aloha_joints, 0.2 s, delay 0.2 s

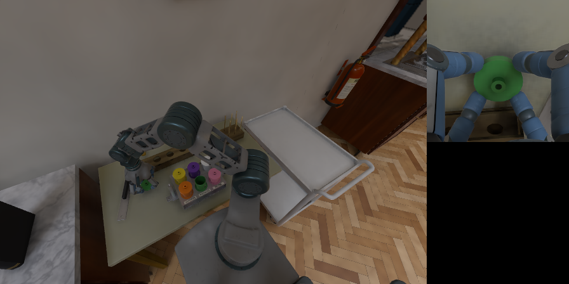R joints 42 -91 44 87 0 49 11, 477 225 33, 0 0 -100, 79 62 0, 50, tips 0 -34 157, 35 0 157, 0 35 157, -34 0 157. Torso joints 583. Base. Camera 8 125 752, 57 -32 -76, -49 -87 0
[0.739, -1.593, 0.771, 1.522, -0.001, 0.849, 0.189, 0.31, 0.000, -0.034, 0.157, 0.035, 0.000, 0.157, 0.000, 0.035, 0.157, -0.034, 0.000, 0.157, 0.583, 0.000, 0.000, 0.000]

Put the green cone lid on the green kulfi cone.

[0.853, -1.685, 0.471, 1.687, -0.001, 0.982, 0.146, 0.22, 0.000, -0.028, 0.155, 0.024, 0.000, 0.154, 0.000, 0.023, 0.153, -0.022, 0.000, 0.153, 0.583, 0.000, 0.000, 0.000]
